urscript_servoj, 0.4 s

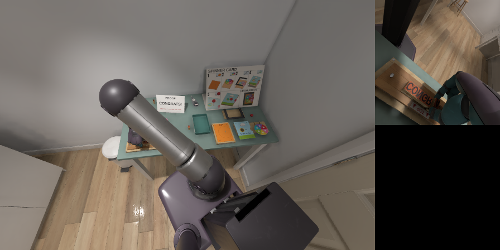R joints -27 54 -18 90 -141 -65 11, 469 162 49, 19 1 -98, -90 41 -16, 6, tips 15 33 124, 15 63 125, 7 45 62, -10 43 56, -22 42 51. Torso joints 721. Base. Head -32 56. Camera 3 117 794, 47 -30 -83, -53 -85 0
servoj([-0.4728, 0.9407, -0.3089, 1.5660, -2.4647, -1.1318, 0.1974])
rq_move(239)
set_thumb([0.015, 0.033, 0.124])
set_index([0.015, 0.063, 0.125])
set_middle([0.007, 0.045, 0.062])
set_ring([-0.010, 0.043, 0.056])
set_little([-0.022, 0.042, 0.051])
set_torso([0.721])
set_base([0.000, 0.000, 0.0000])
set_head([-0.5625, 0.9763])

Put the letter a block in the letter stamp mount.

servoj([-0.4111, 1.0146, -0.2853, 1.4661, -2.4619, -1.2712, 0.1941])
rq_move(255)
set_thumb([0.017, 0.044, 0.121])
set_index([0.017, 0.052, 0.122])
set_middle([0.007, 0.045, 0.063])
set_ring([-0.011, 0.043, 0.055])
set_little([-0.021, 0.041, 0.051])
set_base([0.000, 0.000, -0.0002])
